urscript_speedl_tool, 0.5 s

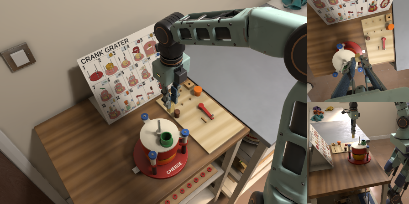R 26 654 549, 0 100 2, 78 -1 63, 19. Base. Camera 889, -4 77 64, 100 5 0

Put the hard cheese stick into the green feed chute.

speedl(in_tool([-0.112, -0.128, -0.101, 0.01, 0.02, 0.08]), a=5)
rq_move(224)
set_base([0.000, 0.000, 0.000])
